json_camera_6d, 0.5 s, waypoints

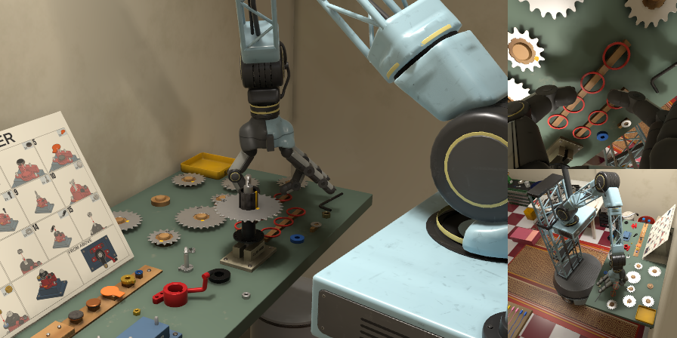R 35 54 1461, 6 93 37, 99 -10 8, 41, tips 0 -33 158, 30 124 157, 0 31 160, -30 125 157. Camera 618, 0 -93 -36
{"arm": {"position": [0.035, 0.054, 1.461], "rotation": [-0.110, -0.357, 0.927, 0.992, -0.100, 0.079], "gripper": 0.041, "thumb": [0.000, -0.033, 0.158], "index": [0.030, 0.124, 0.157], "middle": [0.000, 0.031, 0.160], "ring": [-0.030, 0.125, 0.157]}}

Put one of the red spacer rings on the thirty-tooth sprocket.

{"arm": {"position": [0.037, 0.078, 1.472], "rotation": [-0.112, -0.357, 0.927, 0.992, -0.100, 0.081], "gripper": 0.041, "thumb": [0.000, -0.032, 0.158], "index": [0.030, 0.125, 0.157], "middle": [0.000, 0.031, 0.160], "ring": [-0.030, 0.125, 0.157]}}
